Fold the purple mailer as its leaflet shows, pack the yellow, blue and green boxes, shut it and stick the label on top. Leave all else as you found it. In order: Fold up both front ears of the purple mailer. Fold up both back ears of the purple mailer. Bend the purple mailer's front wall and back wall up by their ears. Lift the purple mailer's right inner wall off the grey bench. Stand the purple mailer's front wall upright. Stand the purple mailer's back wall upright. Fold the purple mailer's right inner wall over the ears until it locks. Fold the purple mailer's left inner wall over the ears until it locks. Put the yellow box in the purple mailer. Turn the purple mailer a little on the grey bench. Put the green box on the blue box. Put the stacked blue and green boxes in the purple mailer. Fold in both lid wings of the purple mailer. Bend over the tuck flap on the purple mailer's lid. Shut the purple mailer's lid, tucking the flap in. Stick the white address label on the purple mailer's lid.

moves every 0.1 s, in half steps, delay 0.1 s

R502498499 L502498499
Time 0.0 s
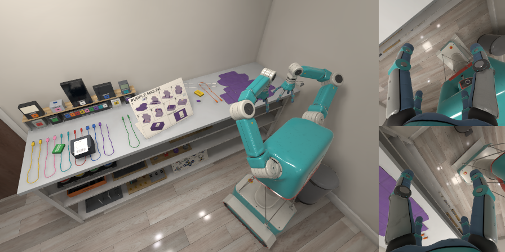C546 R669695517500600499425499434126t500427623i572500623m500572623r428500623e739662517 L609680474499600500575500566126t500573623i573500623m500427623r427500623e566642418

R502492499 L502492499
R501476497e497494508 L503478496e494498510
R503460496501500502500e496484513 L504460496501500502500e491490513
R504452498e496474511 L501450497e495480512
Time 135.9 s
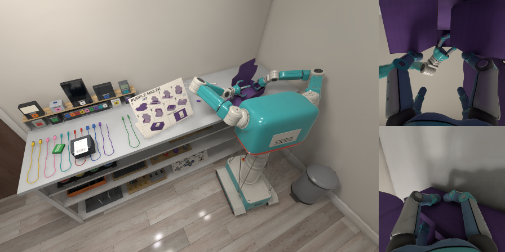C546 R648730601461579548481544412013t500487619i513500619m500513617r487500619e737676556 L611708563586512550457571556101t500556624i554500623m500442623r442500624e513665505

Rt500487503i517500504m500517505r483500504
Rt500495501i507500502m500512503r491500502
Rm500508501r498500500
R494534496t500501500i499500500m500506502r502500500
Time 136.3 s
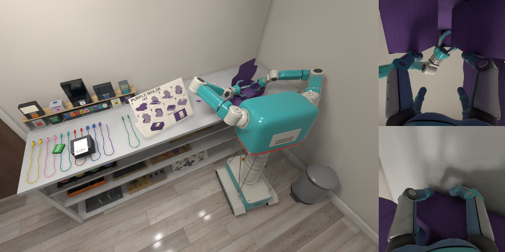C546 R648732601461581544484541410044t500471623i529500623m500528623r470500623e737676556 L612708564586512550457571556100t500556624i554500623m500442623r442500624e513665505

hold
hold
hold
R494534496
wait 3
R494526496m500505502e499514503
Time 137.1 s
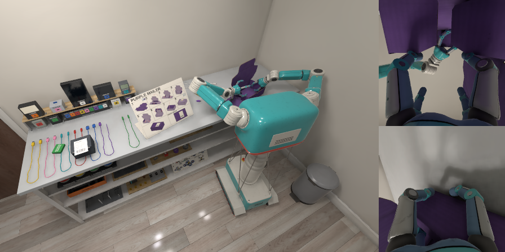C546 R648732601460581544483541410043t500472623i528500623m500528623r472500623e737676555 L612708564586512550457571556100t500556624i554500623m500442623r442500624e513665505

R496516496
R496504496506506499500
R498494496504506498500m500505502 L500504500
R499484494499506494500
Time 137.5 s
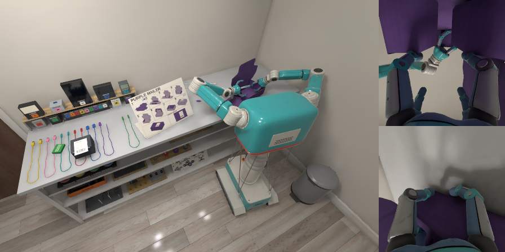C546 R648732601461581544483540410043t500472623i528500623m500529623r472500623e737675556 L611708564586512550457571556100t500556624i554500623m500442623r442500624e513665504

R501480493492504488500m500503501
R501480493489502488500m500499500
R502482495488502490500
R503488496492500493500m500496499
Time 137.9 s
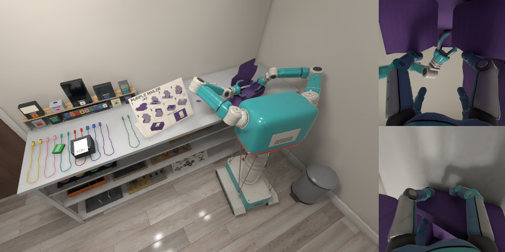C546 R648729599468586539484536408048t500472623i528500623m500534625r472500623e734673557 L611708564586512550457571556100t500556624i554500623m500442623r442500624e513665504

Rm500495499
Rm500494498
Rm500493498
Rm500493498
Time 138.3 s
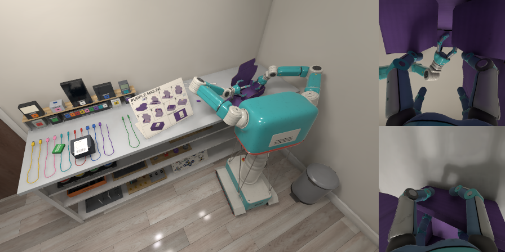C546 R649728599470588536485533407047t500472623i528500623m500532625r472500623e733671557 L611708564586512550457571556100t500556624i554500623m500442623r442500624e513665504

Rm500493498
Rm500494498
R498498501504500503500
R494500505506500508500m500495498
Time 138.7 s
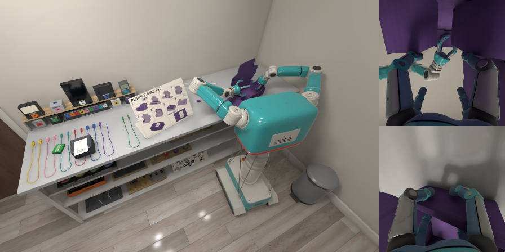C546 R648728599470588536485533407043t500472623i528500623m500528623r472500623e733671557 L611708564586512550457571556100t500555624i554500623m500442623r442500624e513665504

R490502512508502512500
R488504515511502512500
R487504513511500512500
R489502510507500510500m500498500
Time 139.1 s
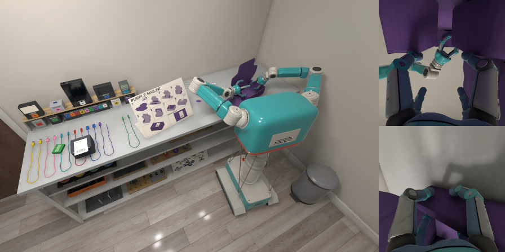C546 R646728601464584542482538409040t500472623i528500623m500526622r472500623e734674557 L611708564586512550457571556100t500555624i554500623m500442623r442500624e513665504

R496502504504500507500m500499500
Rm500500501
R500498500
Rm500501501
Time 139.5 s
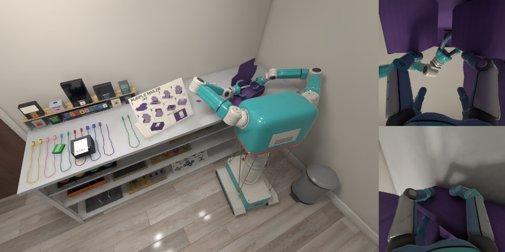C546 R645729603460580545479540411040t500472623i528500623m500525622r472500623e735675557 L611708564586512550457571556100t500555624i554500623m500442623r442500624e513665504

hold
Rt500505500i495500500r505500500
hold
Rt500505500i495500500r505500500
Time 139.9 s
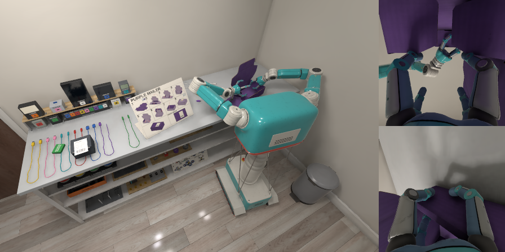C546 R645729603460580545479540411039t500474623i526500623m500526623r474500623e735675557 L611708564586512550457571556100t500555624i554500623m500442623r442500624e513665504

Rt500505500i495500500r505500500
Rt500505500i495500500r505500500
Rt500503500i499500500r505500500
Rt500499499r506500499
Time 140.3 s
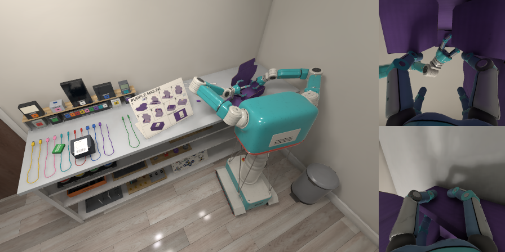C546 R645729603460580545479540411034t500479624i523500624m500526623r479500623e735675557 L611708564586512550457571556100t500555624i554500623m500442623r442500624e513665504

R500500500t500502499i496500499m500498500r503500499
Rt500509497i487500495m500490497r510500496
Rt500514494i481500491m500483493r515500492
R502498499t500512495r516500492
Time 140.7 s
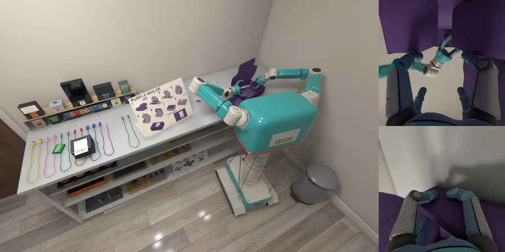C546 R645729603460580545479540411028t500481623i520500623m500523622r482500623e735676557 L611708564586512550457571556100t500555624i554500623m500442623r442500624e513665504

Rt500510495i484500492m500488494r515500492
Rt500507497m500493497r513500493
R499496498t500509496i486500493m500492496r514500492
hold
Rm500492496
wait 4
R499498498504500496500i486499493m500491495r514499492
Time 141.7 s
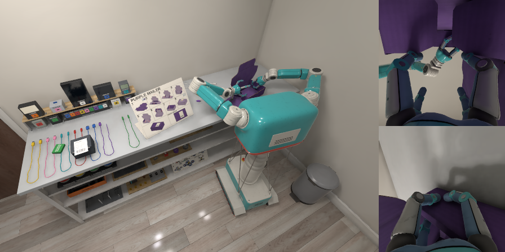C546 R645729603460580545479540411012t500487621i514500620m500512618r488500620e735676557 L611708564586512550457571556100t500555624i554500623m500442623r442500624e513665504

R498500496512500492500
R498502496515500490500
R498504496515500490500
R498508496513500491500i487499493m500491494r512499493e489502505
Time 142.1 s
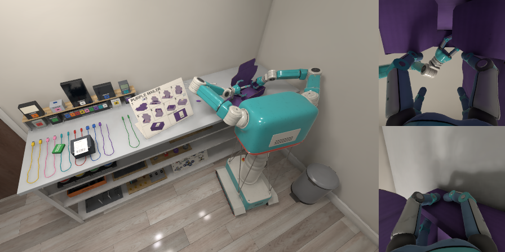C546 R645729603465578552482548414013t500486621i513500621m500512618r489500620e734676558 L611708564586512550457571556100t500555624i554500623m500442623r442500624e513665504

R500514496511500495500e493504504
R500518496509498500500i487499493r511499493
R500524496508498503500i487499493m500490494r511499493
R500528496509500504500t500510493i485500491m500491496r514500491
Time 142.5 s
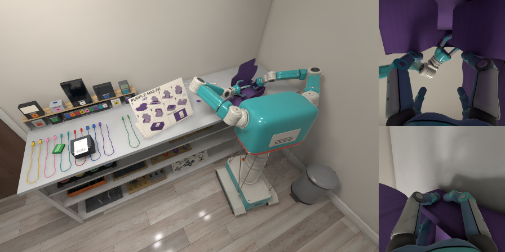C546 R645729603466576556484554417014t500486622i513500621m500513618r489500620e733675558 L611708564586512550457571556100t500555624i553500623m500442623r442500624e513665504

R500534496512500505500
R500538496514500506500
R500542496
R500544496512502510500
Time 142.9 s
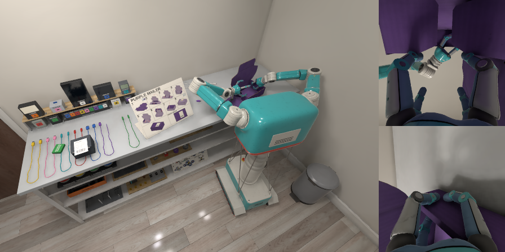C546 R645729603466574558486557419015t500486621i513500620m500514618r489500620e733676558 L611708564586512550457571556100t500555624i553500623m500442623r442500624e513665505

hold
hold
hold
Rt500505497i493500496m500494498r507500496
Rt500499500i499500500m500499500r501500500
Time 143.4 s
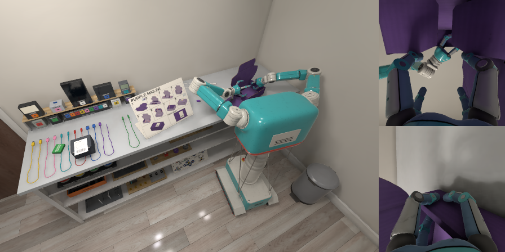C546 R645729603467573559488559420016t500486621i512500620m500515618r489500620e732676558 L611708564586512550457571556100t500555624i553500623m500442623r442500624e513665505

Rt500498500i501500500m500501500r498500500
Rt500497500i503500500m500503500r497500500
Rt500496500i504500500m500504500r496500500
Rt500492501i509500501m500509502r489500501
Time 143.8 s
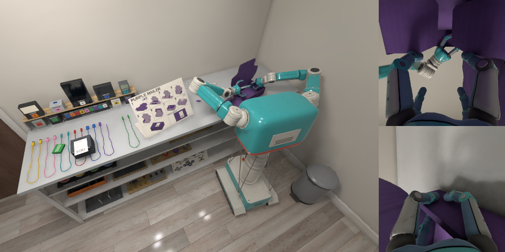C546 R645729603466573559486559420020t500483621i514500621m500516619r487500620e733676558 L611708564586512550457571556100t500556624i553500623m500442623r442500624e513665504

Rt500490501i511500502m500510503r488500502
Rt500490501m500508503r489500502
Rt500495501i506500502m500504503r493500502
Rt500499501m500502502
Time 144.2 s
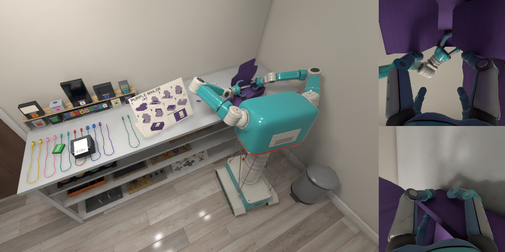C546 R644729603465573559486558420038t500473622i524500622m500525621r477500622e733676558 L611708564586512550457571556100t500556624i553500623m500442623r442500624e513665505

R504546496i502500501r498500501
R504544496
R504538496503504510500i501500500r499500500
R504528496500506509500
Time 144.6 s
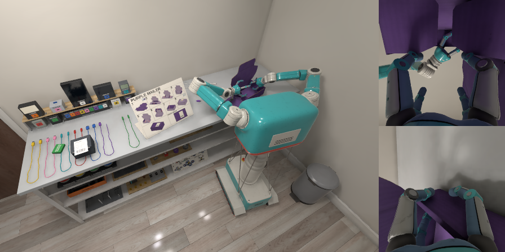C546 R644729603465573559487558420042t500472623i527500623m500527623r473500623e733676558 L611708564586512550457571556100t500555624i553500623m500442623r442500624e513665505

R505518497499506507500
R504506498503504505500
R505496497497506504500
R509492495487506500500
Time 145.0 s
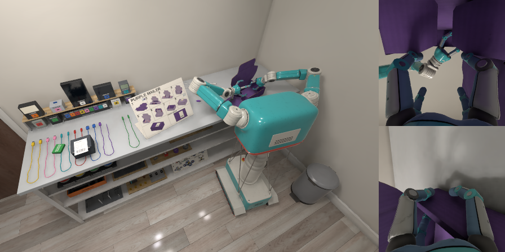C546 R645729602466577554485553416042t500472623i527500623m500527623r473500623e733676558 L611708564586512550457571556099t500555624i554500623m500442623r442500624e513665504

R511488495479504497500
R510488493473502496500e494474501
R507488492478502496500e495478503
R505492493486502498500
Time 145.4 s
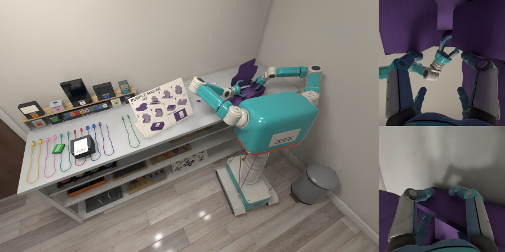C546 R647727601470586541484538409042t500472623i527500623m500527623r472500623e732672558 L611708564586512550457571556099t500555624i554500623m500442623r442500624e513665504

R503496496493500499500
hold
hold
hold
R504486496493502495500t500496500i504500500m500504500r496500500 Lt500497500i495500501m500504500r503500500
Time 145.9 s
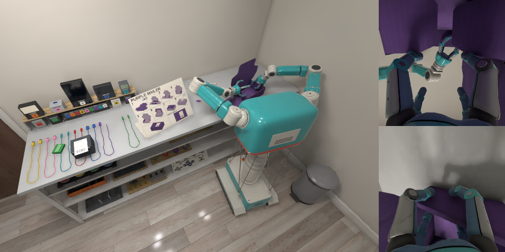C546 R647727600470588537484533407042t500472623i527500623m500527623r472500623e732671558 L611708564586512550457571556099t500555624i554500623m500442623r442500624e513665504

R507468492485502488500t500487500i513500500m500513500r487500500 Lt500489500i489500501m500511500r510500500
R505450488479502481500t500486500i514500500m500514500r486500500 Lm500511500r510500500
R503440483473502478500 Li496500500m500511500r510500500
R486442476467500474500 L501490497t500496500i496500500m500505500r509500500
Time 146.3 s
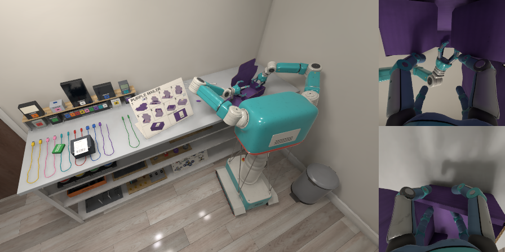C546 R648721598478594528486525404060t500463623i536500623m500536623r464500623e728667559 L611709564586513550457571555084t500547624i546500624m500450623r449500624e513665505

R465450471466500472500 L498484496500498500500m500505500r504500500
R445474467473500478500 L490480494498492505500t500503500r504500500
R438494471483500484500 L484480486495486512500t500499500
R459500481491500491500 L479484481494482514500t500487497i481500496m500518497r519500496
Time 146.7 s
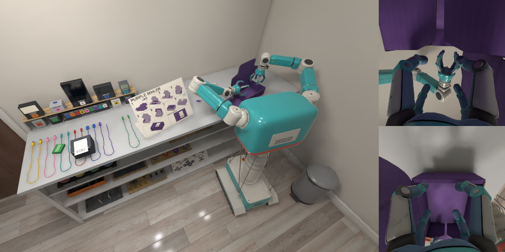C546 R641711592496600504488504401070t500458623i541500623m500541623r458500623e711661563 L610707564584514552455571554074t500544624i543500624m500456623r455500624e512662503

R482500491 L478492482494482514500t500498500i500500499m500501500r501500500
R496500497 L486498489496488509500t500501500
Li509500501r492500501
hold
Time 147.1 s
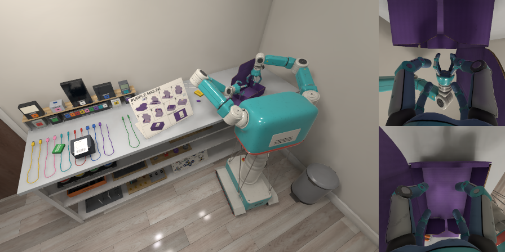C546 R636712589500600500489500401070t500458623i542500623m500541623r458500623e704661564 L606705561576524561442568545065t500540623i538500623m500462623r462500623e515649500

hold
R501498497
hold
L501496497
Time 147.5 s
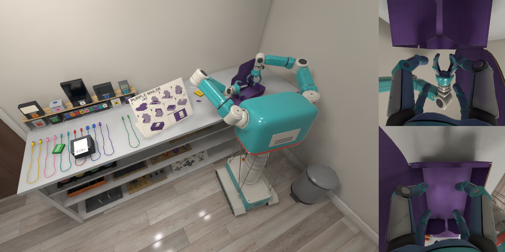C546 R635712589500600500489500401070t500458623i542500623m500541623r458500623e704661564 L606705561575524561442569544071t500542623i542500623m500458623r457500623e515649500

R500498496 L502494495
L501496493
hold
L501498497
